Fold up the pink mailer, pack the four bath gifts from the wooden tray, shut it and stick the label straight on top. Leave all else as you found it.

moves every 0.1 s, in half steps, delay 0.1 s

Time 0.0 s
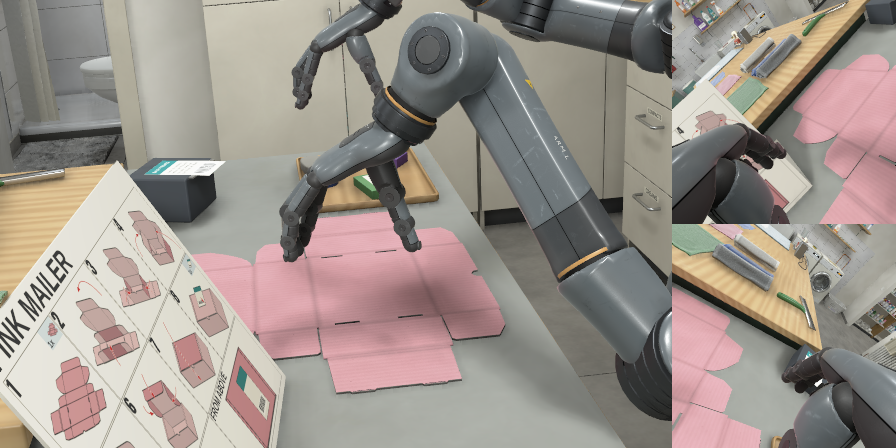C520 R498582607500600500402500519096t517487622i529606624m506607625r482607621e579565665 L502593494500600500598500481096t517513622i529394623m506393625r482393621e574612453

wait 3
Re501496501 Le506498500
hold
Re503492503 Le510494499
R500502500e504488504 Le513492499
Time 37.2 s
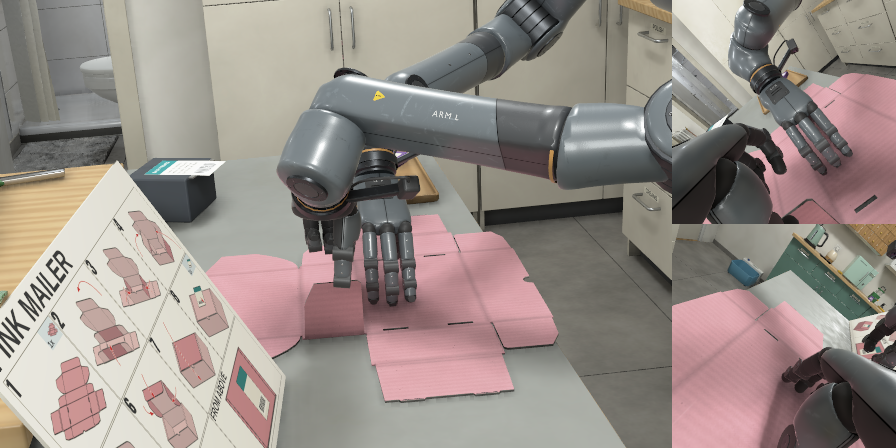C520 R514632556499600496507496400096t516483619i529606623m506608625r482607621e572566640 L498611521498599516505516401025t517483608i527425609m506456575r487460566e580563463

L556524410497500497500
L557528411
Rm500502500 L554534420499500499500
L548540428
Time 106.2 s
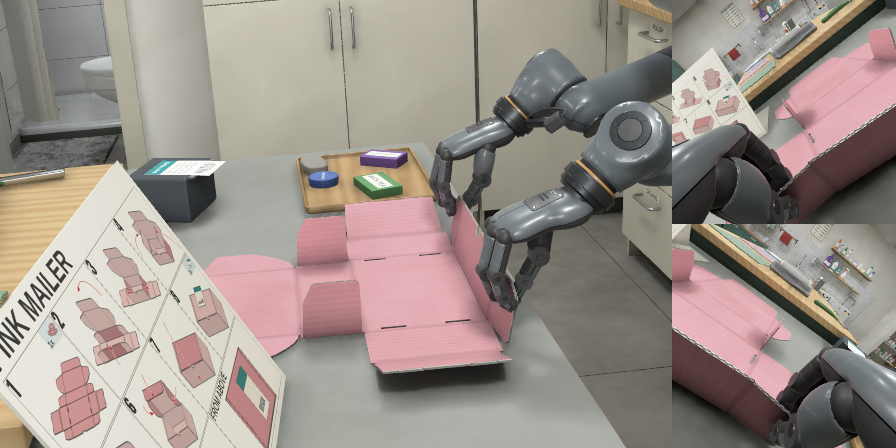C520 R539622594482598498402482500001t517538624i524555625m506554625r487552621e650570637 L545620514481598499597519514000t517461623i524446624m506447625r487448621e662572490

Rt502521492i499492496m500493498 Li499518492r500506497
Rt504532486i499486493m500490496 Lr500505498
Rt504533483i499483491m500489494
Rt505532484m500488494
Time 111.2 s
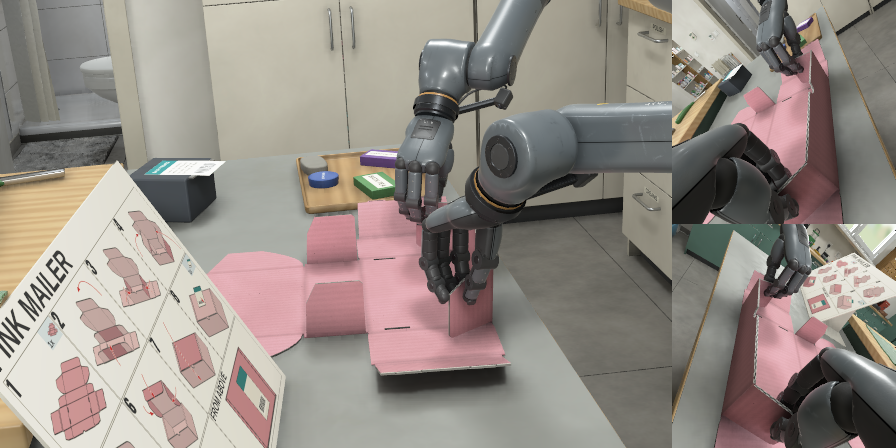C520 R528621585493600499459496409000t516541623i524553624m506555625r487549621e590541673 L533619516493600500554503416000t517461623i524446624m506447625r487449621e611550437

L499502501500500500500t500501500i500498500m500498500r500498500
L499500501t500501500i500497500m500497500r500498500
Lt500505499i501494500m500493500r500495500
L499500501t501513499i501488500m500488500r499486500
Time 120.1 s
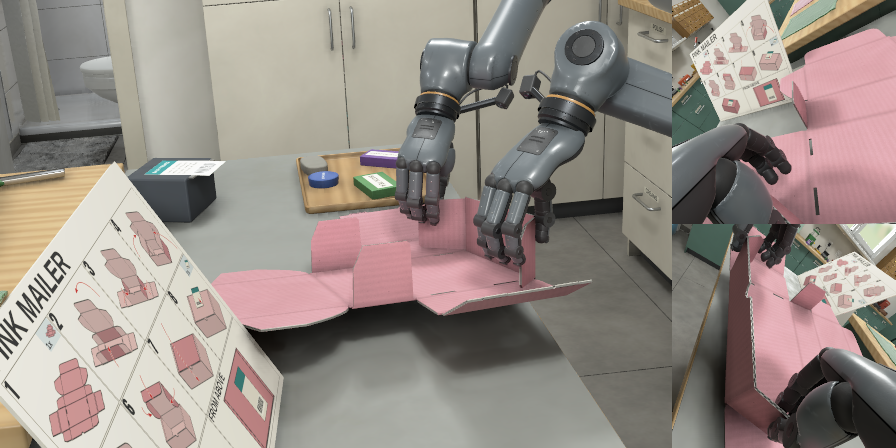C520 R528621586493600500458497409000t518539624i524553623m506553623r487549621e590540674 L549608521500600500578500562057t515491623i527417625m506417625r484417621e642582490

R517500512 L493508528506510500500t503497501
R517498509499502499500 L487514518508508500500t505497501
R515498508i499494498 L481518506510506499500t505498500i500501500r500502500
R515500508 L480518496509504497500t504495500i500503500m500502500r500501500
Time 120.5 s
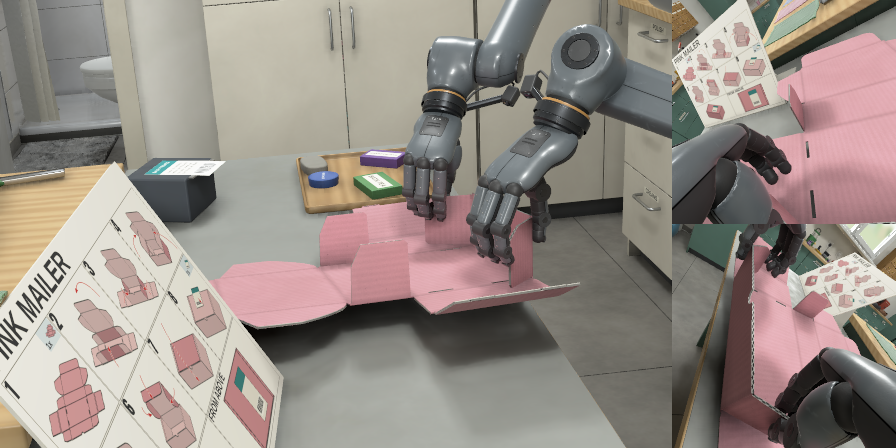C520 R531621589493600500458497409000t517539624i524552623m506554623r487549621e593537676 L548610526501600504582497556057t513491624i527417625m506417625r484415621e641582490

R510500505 L481518491507504499500t504490500i500506500m500503500
R500500500500504500500 L481516488508504500500t503490500r500501500
R492500494t507532485i499492497m500482489 L482516487508502500500i500504500m500504500r500501500
R489500488499504499500 L482516487510502499500t501495500i500503500r500501500
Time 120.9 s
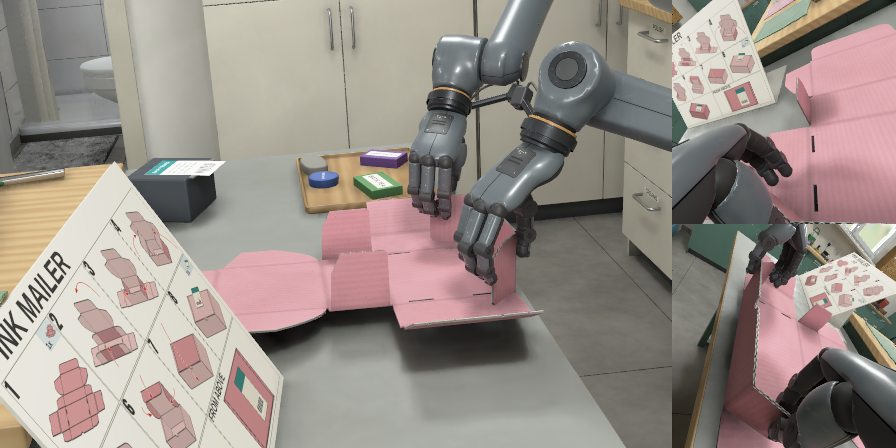C520 R533621591493600500457497410000t518540624i524553624m506553623r487549621e595536676 L543614524502599510585493553049t516486624i526422625m506419625r484412621e640582489

R488500487 L479516487510502499500t501497500m500503500r500501500
R486500488500504500500 L479516487507502499500m500502500r500501500
R486500488i499490496 L482518487507502499500t501499500r500501500
R486500488 L482518487508504500500t501500500i500499500r500501500
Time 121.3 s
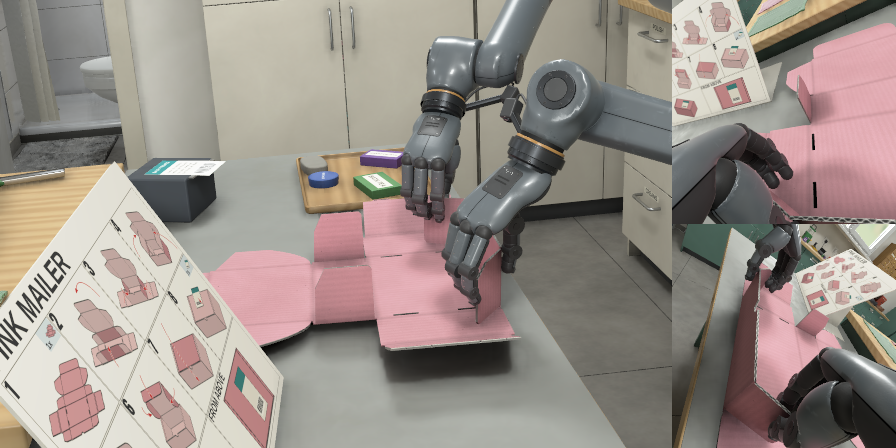C520 R530622589494600500456497410000t518540624i524554624m506553623r487549621e593539675 L539617521504599516585489551043t516484624i526425625m506423625r483409621e639582487

R490500490 L488512490506502500500
R496500496500502500500 L496504496503500500500t501501500r500501500
Rt506531484
Lr500501500
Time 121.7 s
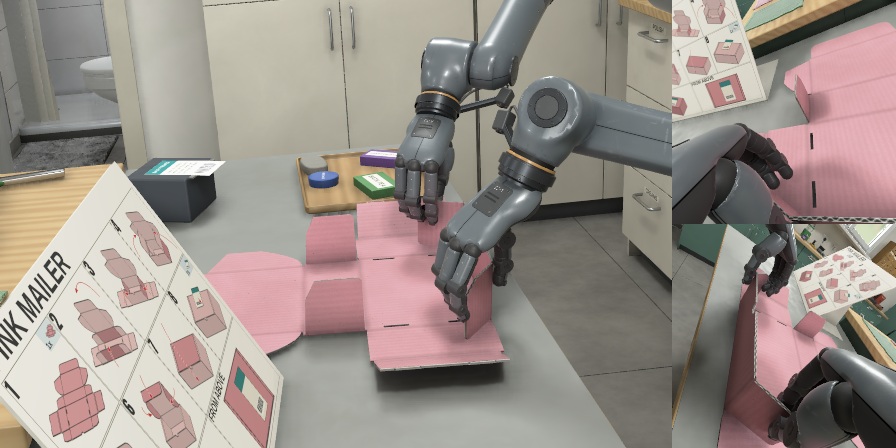C520 R528622587494600500455497411000t518540624i524554624m506553623r487549621e592540674 L537620519504598520586486549044t516484624i526424625m506424625r483408621e638582486

L500500500r500501500
hold
Rt505530485i499489495 Lt501503500i500497501m500497500r500500501
Lt500511501i501488502m500488501r500497501
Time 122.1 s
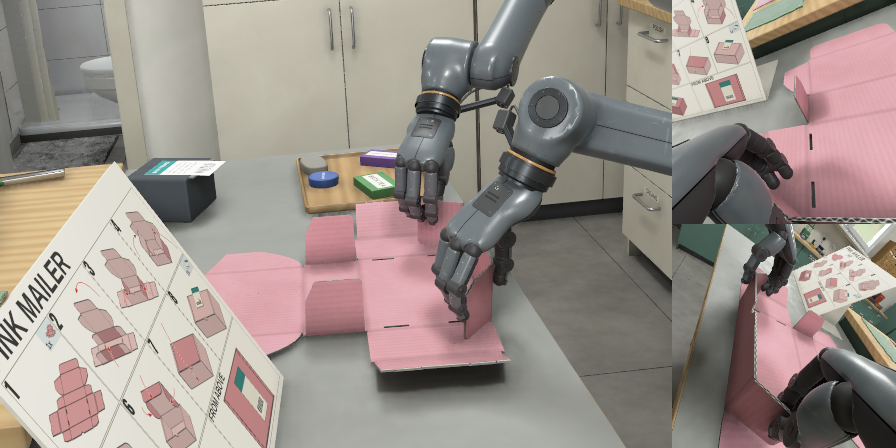C520 R528622587494600500455497411000t518540624i524554624m506553623r487549621e592540674 L537620519504598520586487549045t516485624i526424625m506424625r483407621e638582486

Lt500518501i502482501m500479501r500495500
Lt500519499i502480499m500479499r499494500
hold
Li501493499m500494499
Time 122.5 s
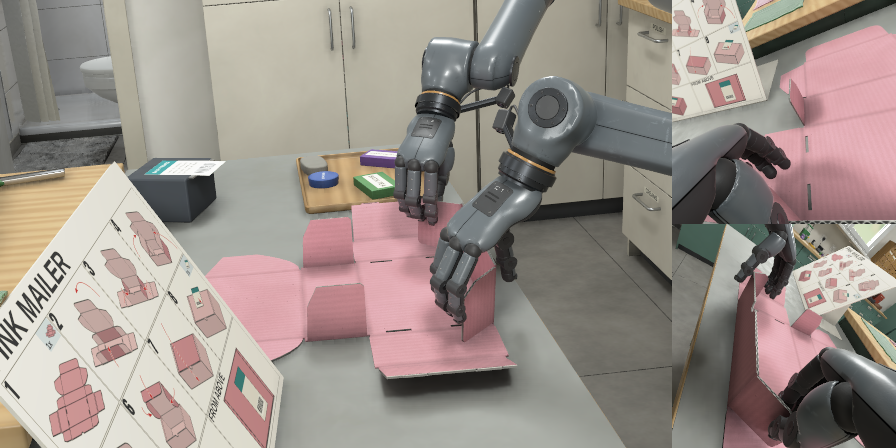C520 R528622587494600500455497411000t518541624i524555624m506552623r487549621e592540674 L537620519504598520586487549080t516502625i528406626m506405626r483402621e638582486

hold
hold
hold
Rt503530485i499487494m500484490
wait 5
L496500493
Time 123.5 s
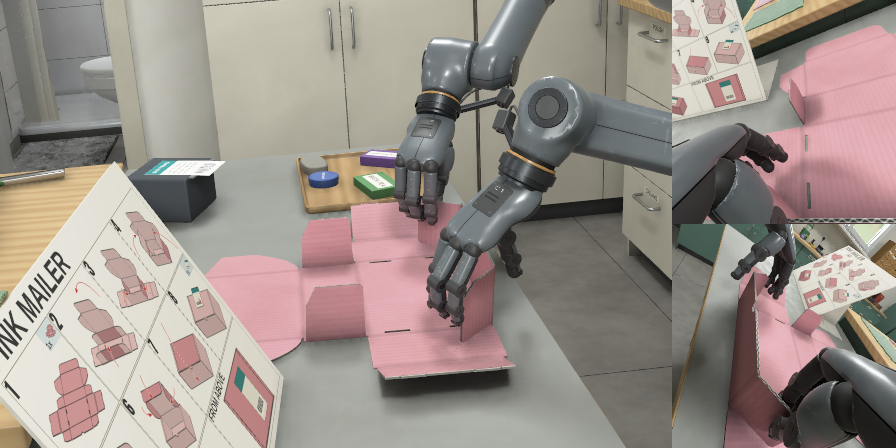C520 R528622587494600500454497411000t518541623i524555624m506552623r487549621e592541674 L537620519504598520586487549092t517507623i529399625m506399625r483399621e638582486

L489500485e489500488
L486500483
L488500481
L495500474
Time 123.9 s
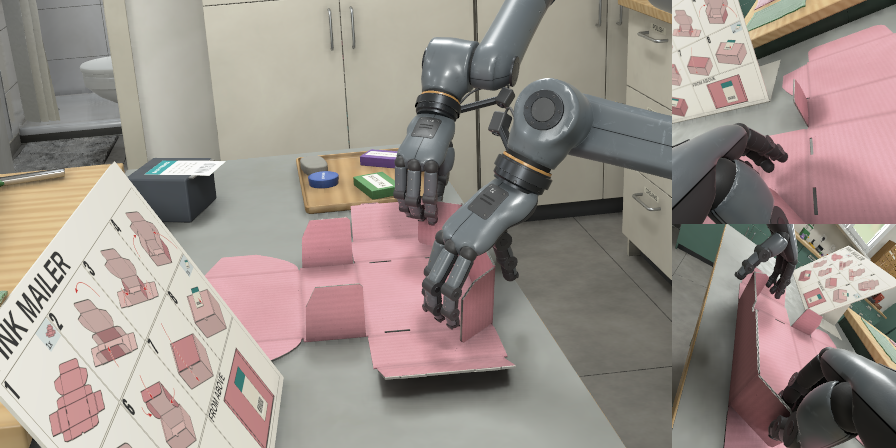C520 R528622587494600500454497411000t518541623i524555624m506552623r487549621e592541674 L535620517504598520586487549092t517507623i529399625m506399625r483399621e637582484

Rt502529486i499486495m500485491 L500500467
L504500463
L508500462499500499500
L517502471490494501500
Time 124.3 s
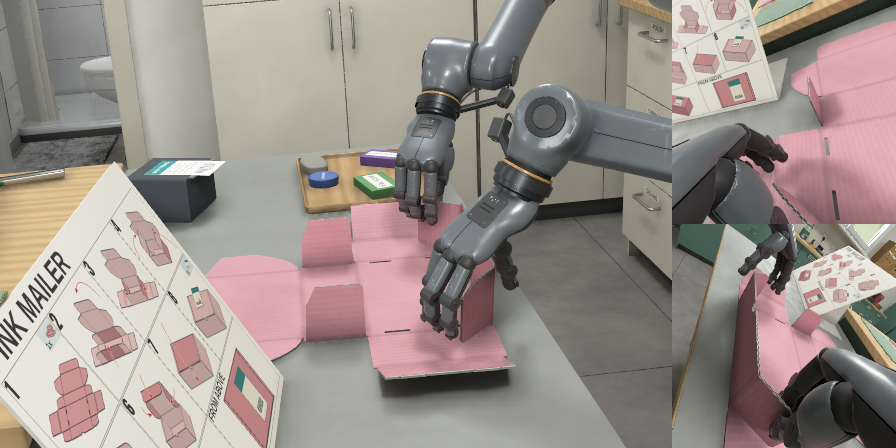C520 R528622587494600500454497411000t518541623i524555625m506552623r487549621e592541674 L534620510504598520586486549092t517507623i529399625m506399625r483399621e638581481

L526504484480490502500
L533504500473488503500
L532504508472486505500
L520502506
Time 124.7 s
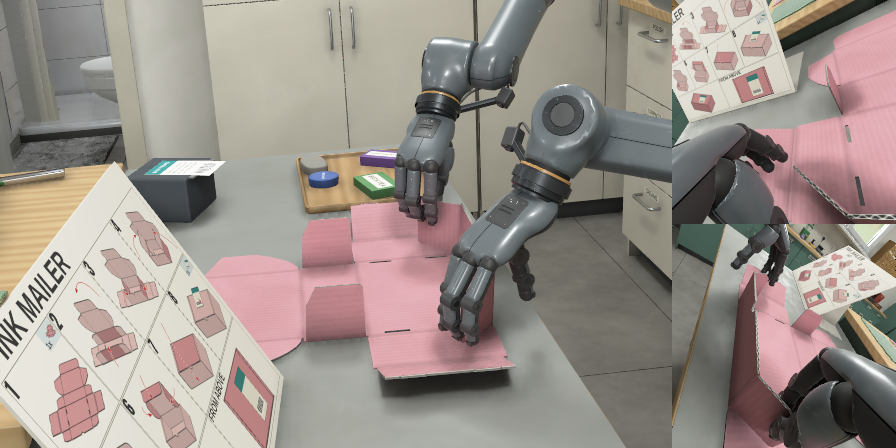C520 R528622587494600500454497411000t517541623i524555625m506552623r487549621e592541674 L539621506502600508583494555092t517507623i529399625m506399625r483399621e642580481

L506500503496498501500
hold
hold
hold
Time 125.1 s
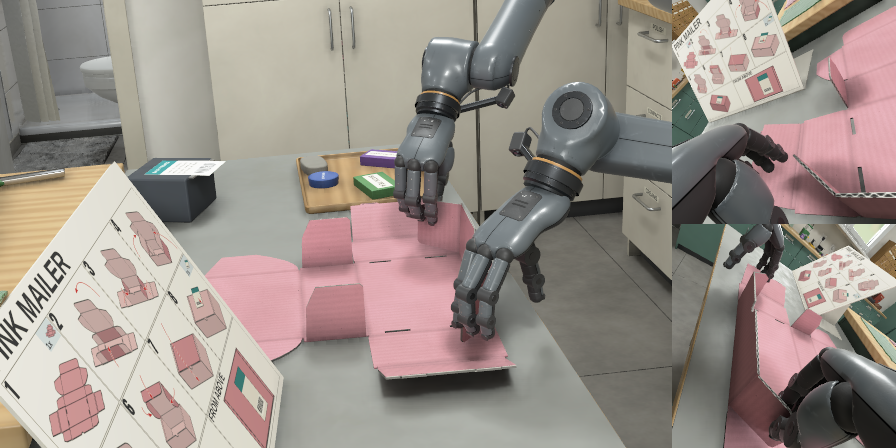C520 R528621587494600500454497411000t517541623i524555625m506552623r487549621e592541674 L542621506500600500581500559092t517507623i529399625m506399625r483399621e644580483

L500500500t500496500i500502500m500503500r500502500
L501500499500498500500t500490500i499508500m500508500r501507500
Lt500487500i499511500m500512500r501511500
Lt500488500i499510500m500512500r501511500
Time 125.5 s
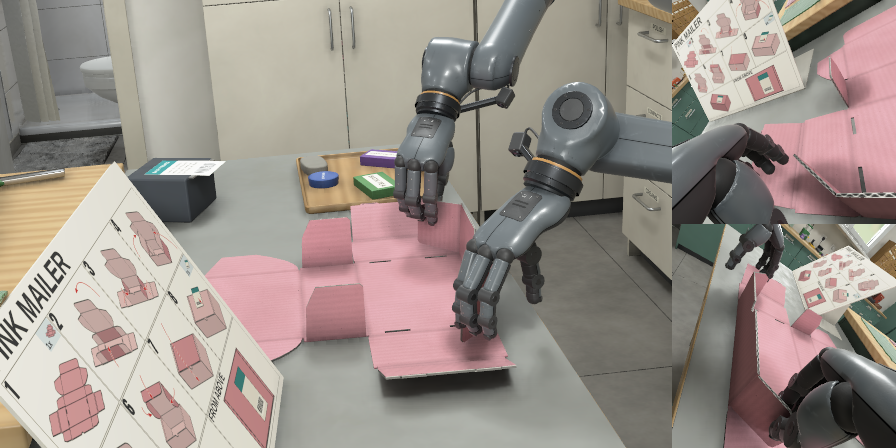C520 R528621587494600500454497411000t517541623i524555625m506552623r487549621e592540674 L542621506500600500580500560080t517501624i528405625m506404625r483404621e644580483

Lt500488500i499510500m500512500r501511500
L500500497500498500500t500493500i499510500m500512500r501511500
Lt500494500i499510500m500505500r501510500
L501500499t500496500i500503500m500505500r500505500
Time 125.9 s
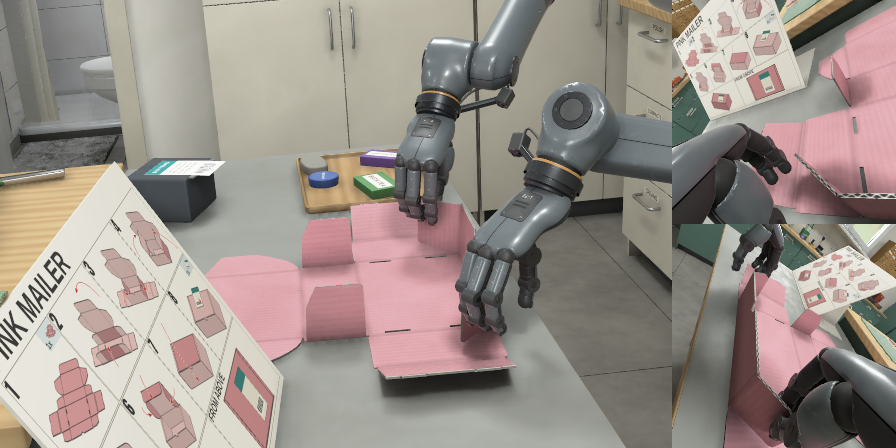C520 R528621587494600500454497411000t517541623i524555625m506552623r487549621e592540674 L542621506500600500580500560053t517488624i527418625m506419625r484418621e644580483

Rt501529486i499485494m500485492 L501500499500498500500i500504500m500503500r500503500
Lt500501500i500501500m500501500
L501500499t500494499i500506499m500502499
Lt500499500i500501500m500501500
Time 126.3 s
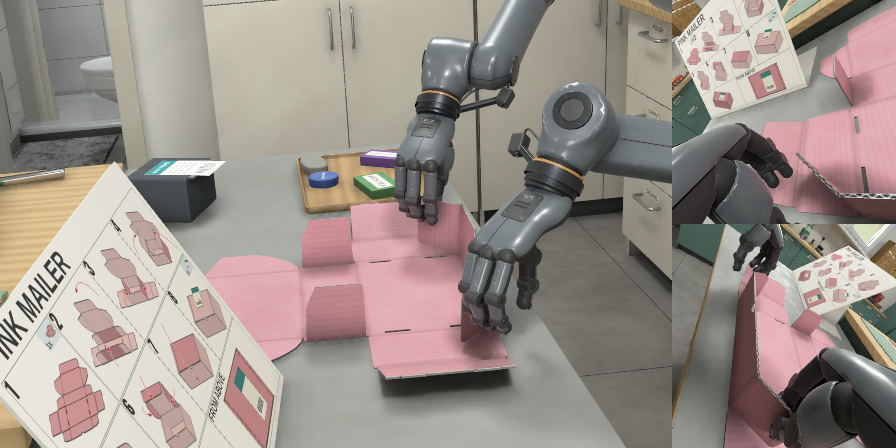C520 R528621587494600500454497411000t517541624i524555625m506552623r487549621e592541674 L542621505500600500579500561047t517486624i526422625m506422625r485422621e644580484

L501500499500498500500t500495500i500503500m500502500
Lt500501500i500498500m500500501
hold
hold
L497500514
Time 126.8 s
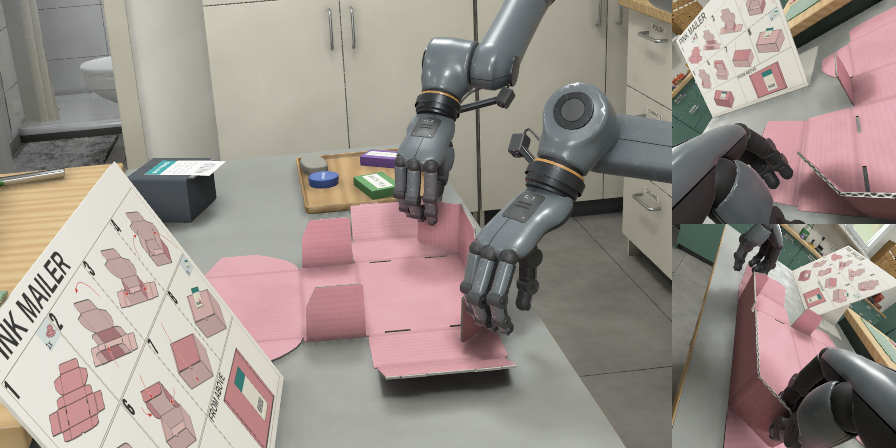C520 R528621587494600500454497411000t517541624i524555625m506552623r487549621e592541674 L543621505500600500579500562043t517483623i526424625m506423625r485422621e644580484

L495500527
R500500500 L493498534
L492498535e480508513
L492500535500502500500
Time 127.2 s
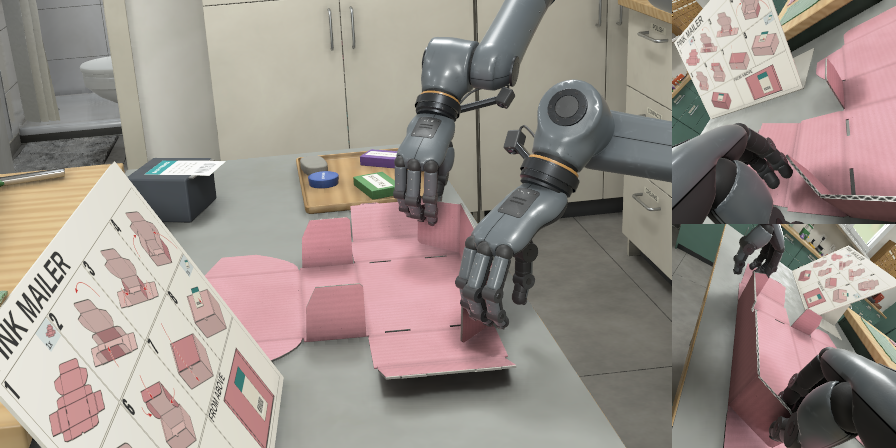C520 R528621587494600500454497411000t517541624i524555625m506552623r487549621e592541674 L542621510500600500579500562045t517484623i526423625m506423625r485422621e642581486

L492502532500504500500
L489500529500506500500
L489500527500508500500
L489500524500508500500i500501500
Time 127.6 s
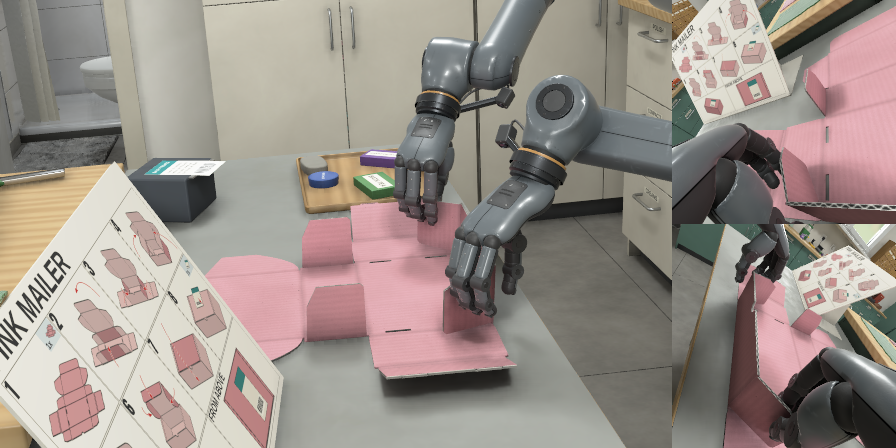C520 R528621587494600500454497411000t517540624i524555625m506552623r487549621e592541674 L540621517500600500580500560045t517484623i526423625m506423625r485422621e638583489

L492500521500508500500
L495500513500506500500
hold
L500500500
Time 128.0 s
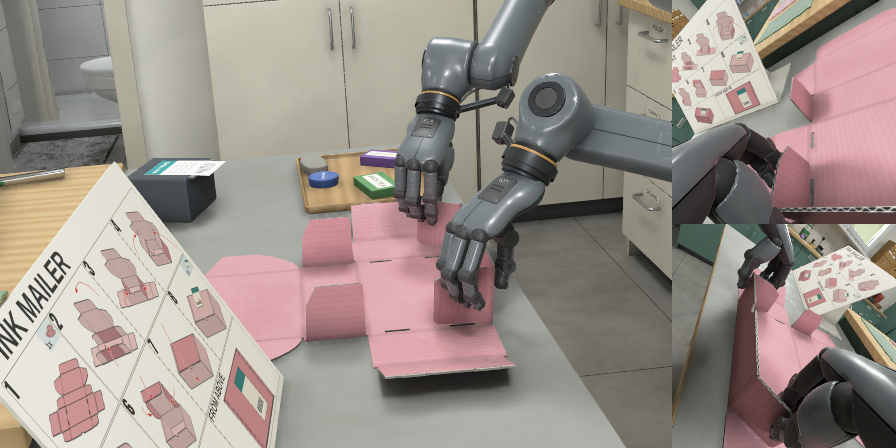C520 R528621587494600500454497411000t517540624i524555625m506552623r487549621e592541674 L538621521500600499583500555044t517484623i526423625m506423625r485422621e636583490

hold
L500500500500502500500t500498500m500504499r500503500
L497500508500512500500t500495500m500506499r500506500
L492500515500524500500
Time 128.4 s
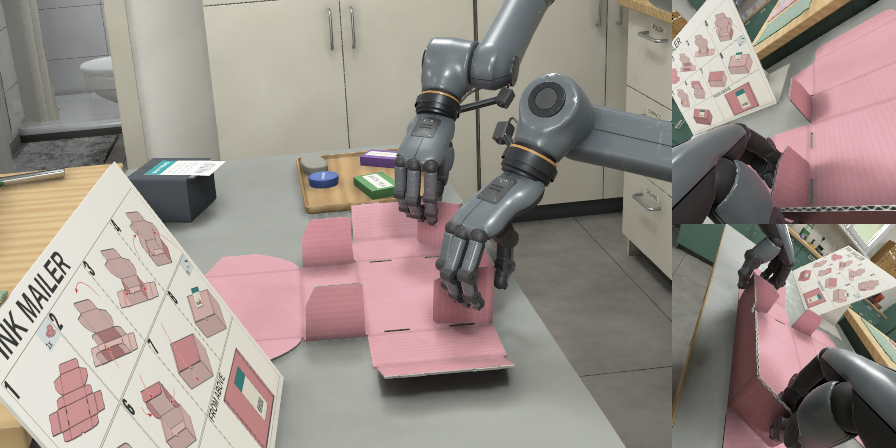C520 R528621587494600500454497411000t517540624i524555625m506552623r487549621e592541674 L538621521500600500584500554043t517483623i526423625m506424625r485424621e636583490

L494500517500530500500m500505500r501506500
L498500518500530500500t500497500m500504500r501506500
L502500520501530499500t500497500m500504500r501506500e495494469
L505500517501528499500t500497500m500504500r501506500e495494469
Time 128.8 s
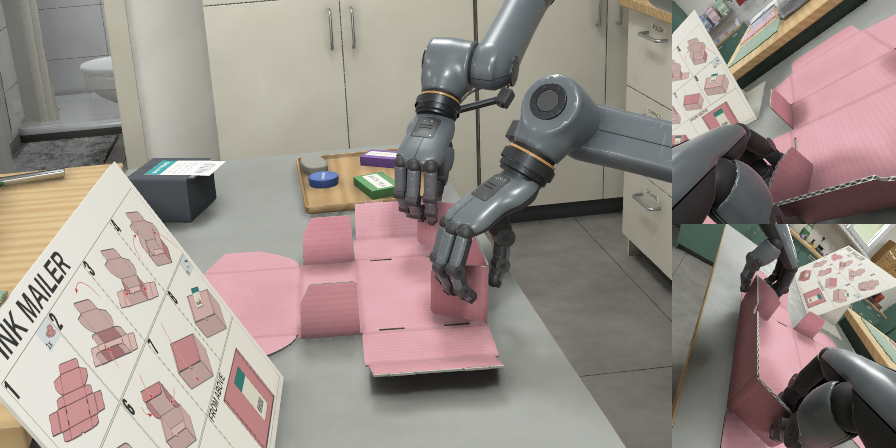C520 R528621587494600500454497411000t517540624i524554625m506552624r487549621e592540674 L537621525500600499594500534035t517478623i526423625m506431624r486431621e635583485

L505500514501526501500t500497500m500504500r501506500
L504500516501524501500t500497500m500504500r501506500
L505500514500522500500t500497500m500504500r501506499
L505500514500522500500t500497500m500504500r501506499
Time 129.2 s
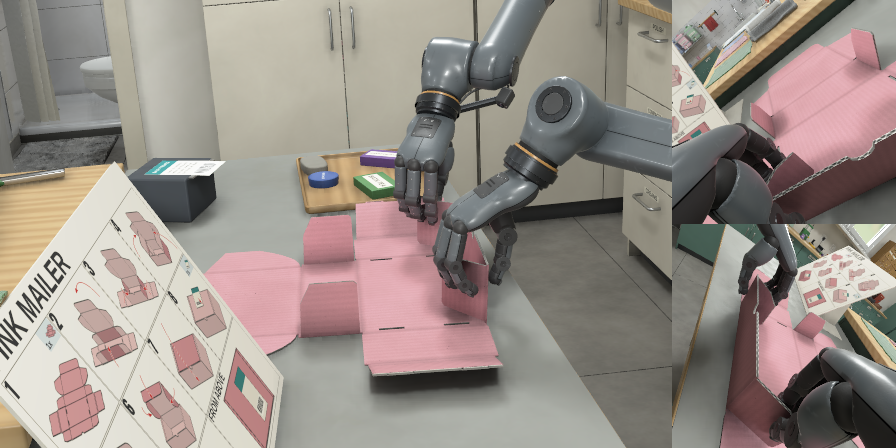C520 R528621587494600500454497411000t516540624i524554625m506552624r487549621e592540674 L538621529500600500599500515029t517475623i526423625m506435624r486439621e634581479

L505500512500522500500t500497500m500499500r501506500
L507500510501522499500t500497500m500499500
L507500507501522499500t500496500r500505500
L505500506500518500500
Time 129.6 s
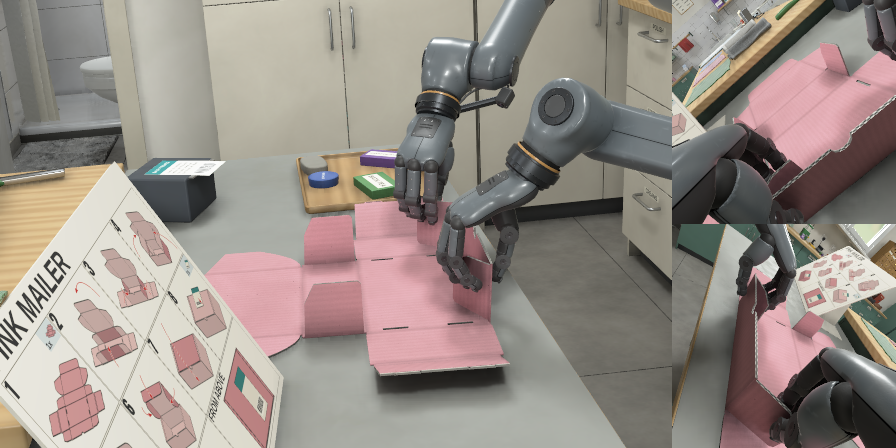C520 R528621587494600500455497411000t516540624i524554625m506553624r487549621e592540674 L539621532500600500600500498026t517472623i526423625m506436624r487445621e633580475

L505500506500514500500t500496500
L504500504500510500500t500496500
L503500503500506500500
Lt500497500
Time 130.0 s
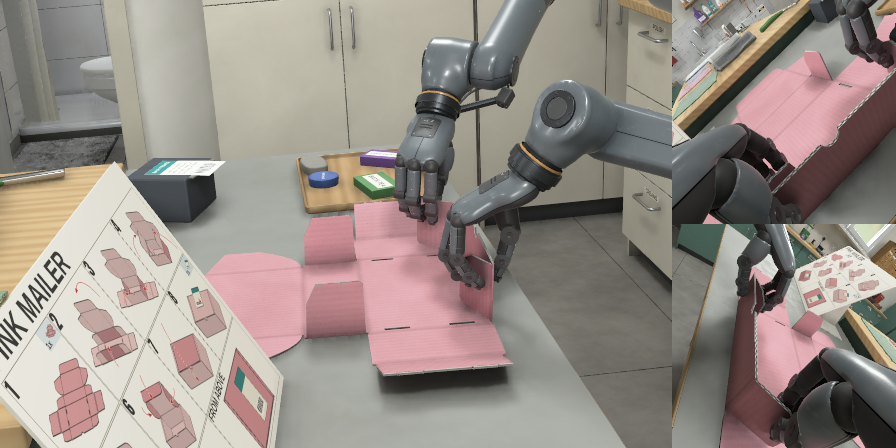C520 R528621587494600500455497411000t516540624i524554625m506553624r487549621e592540674 L540621532500600500599500488021t517467623i526423625m506436624r487448621e632579472

Lt500497500
Lt500496500
Lt500496499i500503500m500501500r499487500
Lt501488496i499508499m500504499
Lt503480492i499513498m500507498
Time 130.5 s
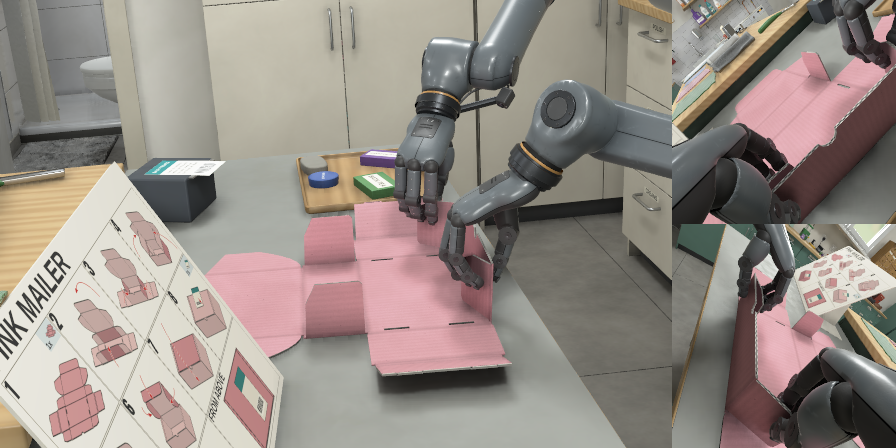C520 R528621587494600500455497411000t516540624i524554625m506553624r487549621e592540674 L540621533500600500599500488017t517464623i526424625m506436625r486442621e632579471

Lt503480491i499512497m500507497
Ri499486493m500486492 Lt502488495i499507498m500508497r500503499
Lt502488496i500507499m500509497r500503499
Rt501523490i499489495m500489494 Lt501491497i500505499m500507498r500502500
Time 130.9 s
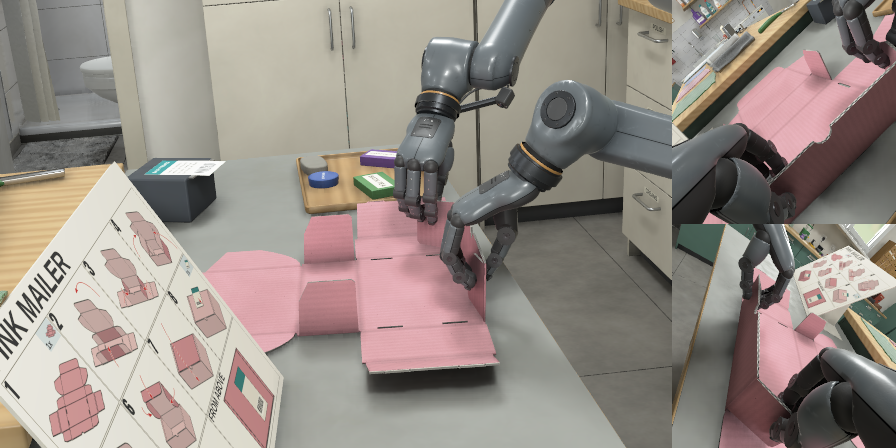C520 R528621587494600500454497411000t516540624i524554624m506553624r487549621e592541674 L540621533500600500599500488004t517456621i525432623m506438624r486437620e632579471

Rt500508497i500496499m500496498 L499500499500502500500t501496499i500502500m500502500r500498500
Rt500499500i500500501m500501500r500501500 L496500498500504500500t500500499i500499500m500499500r500497501
R500498500t500499500i500501500m500501500r500502500 L493496498500506500500t500501499i500498499m500498499r500496500
R500496500t500499500i500502500m500502500r500503500 L490490498500508500500t500501499i500497499m500497499r500496500
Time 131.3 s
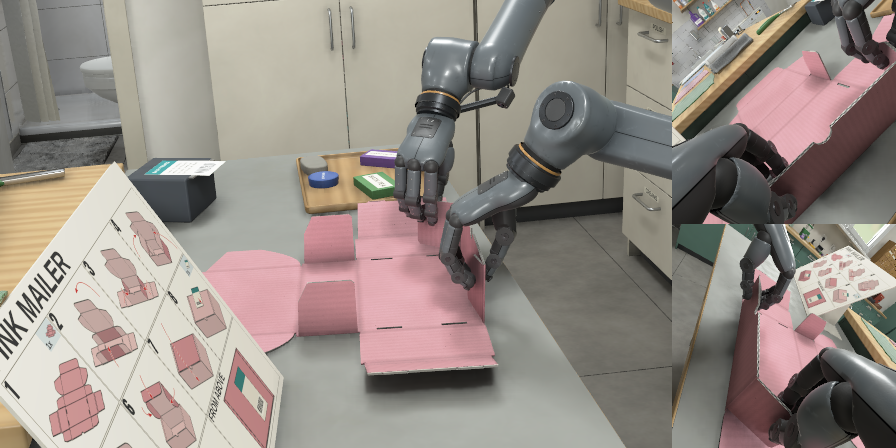C520 R528621587494600500454497411000t517538624i524555625m506554624r487549621e592541674 L539621532500600500599500486007t517458621i525432624m506437625r486436621e632579471

R500488500t500498500i500502500m500502500r500503500 L490482498500508500500t500502500i500497500m500497500r500496500
R500478500t500494500i501506500m500506500r499507500 L492476497500506500500t500508501i501494501m500494501r499494500
R500466500t500488499i501511499m500511500r499513500 L492470497500508500500t500522502i501486502m500489501r499490500
R503460500500504500500t500485499i501514499m500513500r498517500 L490464495500512500500t500533501i502478500m500485500r499488500
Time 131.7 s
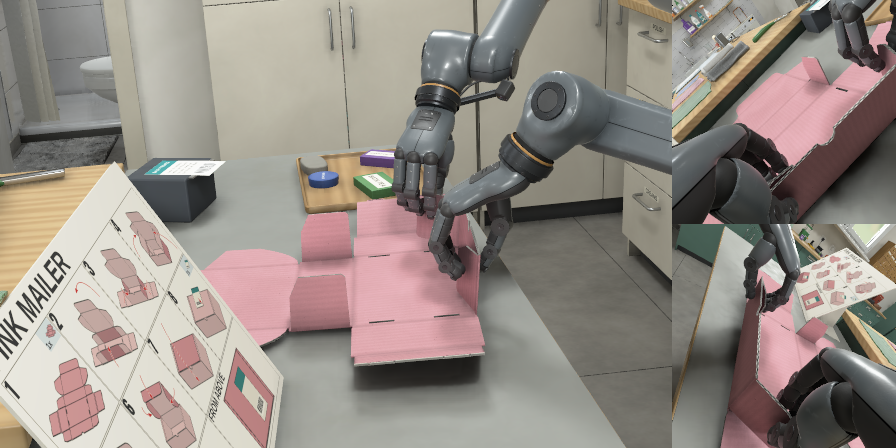C520 R528618587494600500454497411008t517534624i525559625m506558624r487555621e592539675 L537617532500600500598500480018t517464622i526426624m506432624r485430621e629578469

R507464502499520499500t500484500i502516500m500514501r498518500 L489458494500524500500t500536499i502475499m500485500r499487500
R508472506499538499500t500489500m500512500 L486454497500536500500t500518500i501489500e455478452
R508482506499546499500m500508500r499508500 L484464504500544500500t500503500i500501500m500495500e445472450
R508492506499548499500 L483480511500550497500t500494501i499508501m500498500e443472460
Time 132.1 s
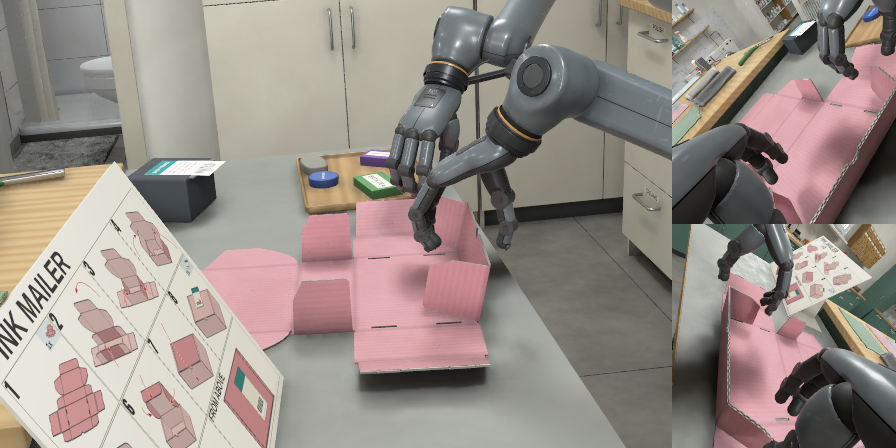C520 R529611588494600500438496422041t517518624i526576625m506574624r485574621e597538676 L534608532499600500591501459072t517498623i528403624m506416625r484416621e623576462

R508496506499550499500 L480492516501550499500i499507500e442472467
R510498507499550499500 L480496519500550500500i499506500e440472471
R510500507499550499500 L480498519500552500500i500505500
R508502506500550497500 L480500519501550499500i500504500
